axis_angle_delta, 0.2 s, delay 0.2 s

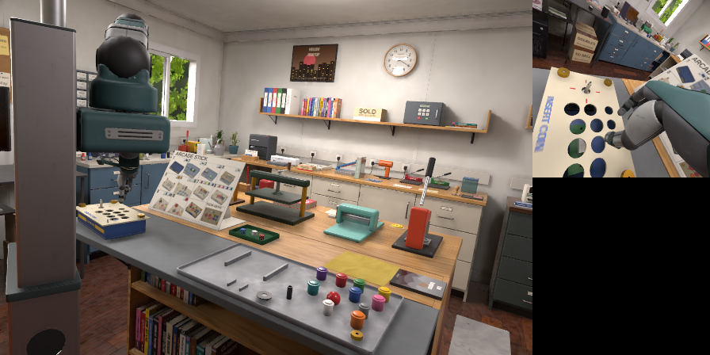R 179 486 119, -10 8 -99, 43 90 3, 22, tips 15 21 124, 15 73 125, 6 44 75. Base. Camera -138 -836 452, 58 80 -16, 82 -57 9

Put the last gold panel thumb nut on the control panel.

position: 6.4 -8.4 -0.4; rotation: -0.05 -0.05 -1.00 10.2; gripper: 2.2; thumb: 0.0 0.0 0.0; index: 0.0 0.0 0.0; middle: 0.0 0.0 0.0
base: 0.0 0.0 0.0
